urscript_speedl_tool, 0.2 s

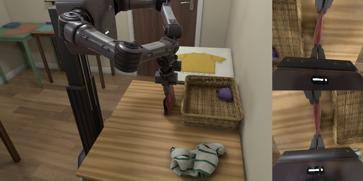R 116 666 990, 5 99 12, 95 -1 -30, 3. L 151 666 1099, -3 99 -13, -96 1 29, 3. Base. Camera 820, -4 54 84, 100 8 0

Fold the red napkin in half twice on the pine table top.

speedl(in_tool([-0.008, -0.086, 0.028, -0.04, 0.01, -0.01]), a=5) # right
rq_move(253) # right
speedl(in_tool([-0.003, 0.088, 0.022, 0.02, 0.00, 0.00]), a=5) # left
rq_move(254) # left
set_base([0.000, 0.000, 0.00])
